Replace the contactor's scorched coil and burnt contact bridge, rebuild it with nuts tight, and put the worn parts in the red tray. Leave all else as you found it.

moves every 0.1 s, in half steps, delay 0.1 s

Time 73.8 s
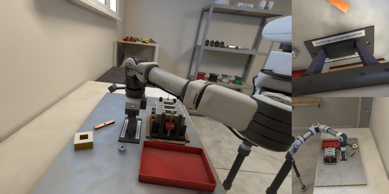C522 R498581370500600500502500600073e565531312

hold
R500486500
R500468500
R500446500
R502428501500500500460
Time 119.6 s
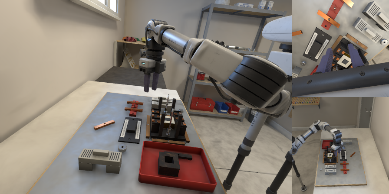C522 R509553401501600500580499560038e555517328

R439548565501580503500e457508562
R448558554499572502500
R465560535500556500500
R480554520502540501500
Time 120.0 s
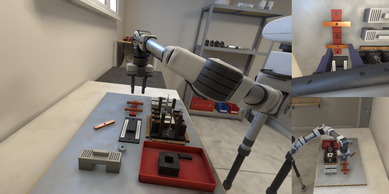C522 R498563412501600499599499515038e548519338

R492538508501524503500
R497526501499514502500
R498512499500506500500
R500504500
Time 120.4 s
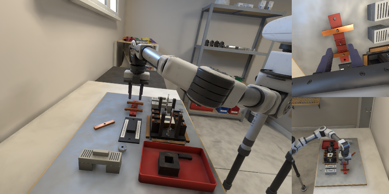C522 R496571414500600499600500498038e545525340

hold
hold
R501520498
R501540498
R498548499
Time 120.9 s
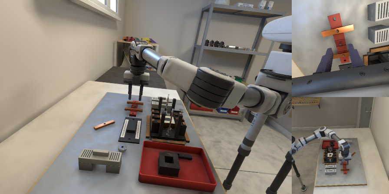C522 R497574413500600500600500499038e545527339

R500544500
R502534501
R500522500
R500510500
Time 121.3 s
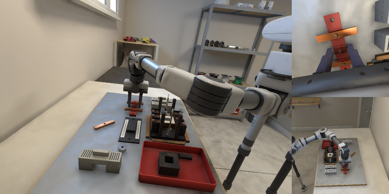C522 R497581413500600500600500499038e545530338

hold
R500500500
R500500500500500500480
hold
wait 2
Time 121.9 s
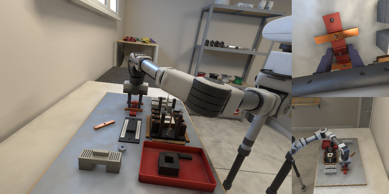C522 R497583413500600500600500499038e545531338

hold
hold
hold
hold
R500462500
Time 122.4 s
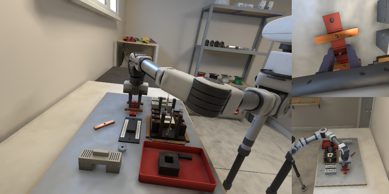C522 R497583413500600500600500499030e545531338

R501422498
R511396490
R527392475
R545408452
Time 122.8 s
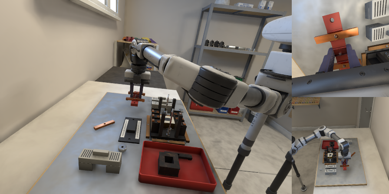C522 R499563411500600500600500499030e548521337

R560428435
R571450424
R578464418e572476420
R579478415e587472418
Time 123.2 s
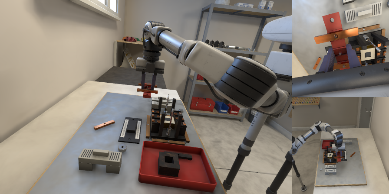C522 R512552398500600500600500499030e556516326

R579486415e587486422
R569492428e574502437
R553498445
R534500463
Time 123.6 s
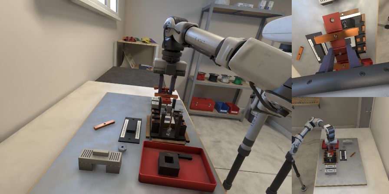C522 R527549381499600500600501499030e574513310

R521500477
R512500488
R504498495500502500500
R500498500
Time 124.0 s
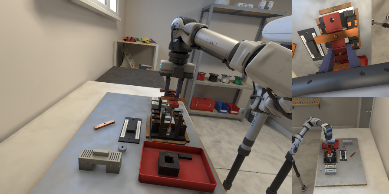C522 R531549377500600500600500498030e580515305

R499498502500500500500
hold
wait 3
R501504498
R501512498
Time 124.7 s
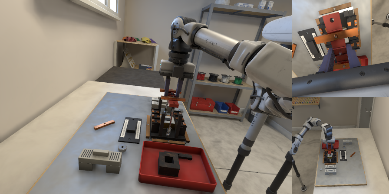C522 R531549377500600500600500498030e580515306

R501520498
R500522500
R500514500
R500504500
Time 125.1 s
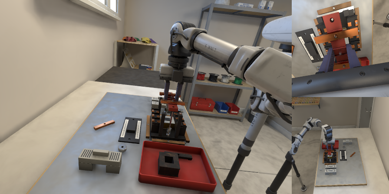C522 R531554377500600500600500498030e580517305

hold
hold
R500512500
R500526500
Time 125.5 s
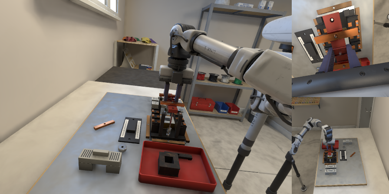C522 R531554377500600500600500498030e580517305

R500536500
R500542500
R502548501
R500548500
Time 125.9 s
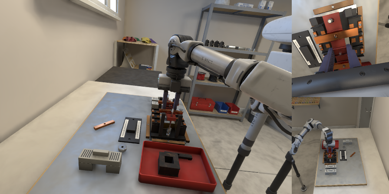C522 R531565377500600500600500498030e580522303

R501538498
R502526501
R500512500
hold
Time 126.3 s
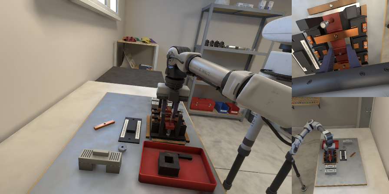C522 R531571377500600500600500498030e580525302

hold
R500504500500500500510
R500504500500500500507
hold
hold
